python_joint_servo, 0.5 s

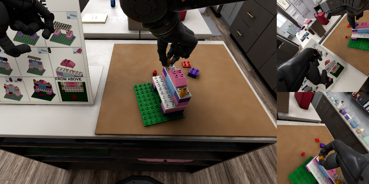R joints 141 14 -111 102 -81 99 -50, 481 -70 130, 1 1 -100, 60 -80 0, 7, tips 13 35 124, 24 56 125, 7 58 125, -10 43 56, -22 42 51. L joints 131 64 -75 121 100 -90 42, 408 223 222, 0 0 -100, -94 34 0, 21, tips 16 -22 107, 17 -72 108, 7 -44 74, -10 -41 66, -21 -39 59. Torso joints 166. Base. Head 2 42. Camera 168 5 387, 60 2 -80, 3 -100 0
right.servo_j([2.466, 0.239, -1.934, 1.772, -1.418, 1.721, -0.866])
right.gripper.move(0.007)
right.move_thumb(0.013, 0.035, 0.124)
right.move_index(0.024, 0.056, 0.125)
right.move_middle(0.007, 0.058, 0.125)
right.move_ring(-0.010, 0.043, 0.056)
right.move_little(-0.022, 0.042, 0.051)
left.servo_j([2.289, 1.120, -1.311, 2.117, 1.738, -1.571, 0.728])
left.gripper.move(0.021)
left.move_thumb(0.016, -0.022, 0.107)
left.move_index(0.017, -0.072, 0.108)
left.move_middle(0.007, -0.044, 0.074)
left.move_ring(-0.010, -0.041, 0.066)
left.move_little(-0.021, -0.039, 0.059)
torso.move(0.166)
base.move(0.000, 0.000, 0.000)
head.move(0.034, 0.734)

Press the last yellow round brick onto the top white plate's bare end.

right.servo_j([2.470, 0.239, -1.929, 1.763, -1.412, 1.728, -0.877])
right.gripper.move(0.000)
right.move_thumb(0.017, 0.050, 0.119)
right.move_index(0.023, 0.051, 0.123)
right.move_middle(0.006, 0.050, 0.122)
right.move_ring(-0.010, 0.042, 0.056)
right.move_little(-0.021, 0.041, 0.052)
left.servo_j([2.290, 1.120, -1.310, 2.117, 1.740, -1.572, 0.728])
left.move_thumb(0.017, -0.022, 0.107)
head.move(0.035, 0.734)
